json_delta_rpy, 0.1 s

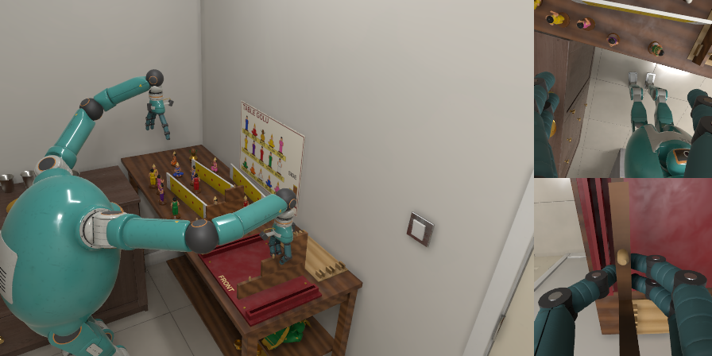R 482 -558 1022, 1 0 -100, 22 98 1, 5, tips 0 -11 144, 12 11 146, -12 11 146. L 505 233 1236, 0 0 -100, 0 -100 0, 126, tips 0 75 145, 12 -74 147, -12 -74 147. Base. Camera -378 -1313 1907, 64 62 -45, 72 -69 5

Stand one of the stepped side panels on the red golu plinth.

{"right": {"grip": 0.00}}
